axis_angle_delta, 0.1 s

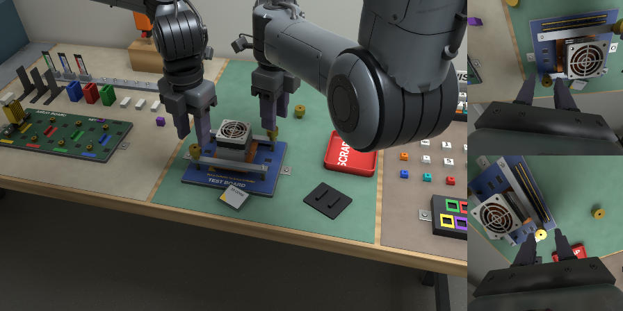R 329 -69 94, 0 0 -100, 96 -29 0, 38. L 243 72 94, 1 0 -100, -29 -96 -1, 38. Base. Camera -335 -205 608, 70 24 -67, 28 -96 -6

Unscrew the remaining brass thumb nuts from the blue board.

right position: -0.7 0.3 -0.5; rotation: 0.00 0.00 -1.00 25.5
left position: -0.9 -0.3 -0.5; rotation: 0.01 0.02 -1.00 25.0
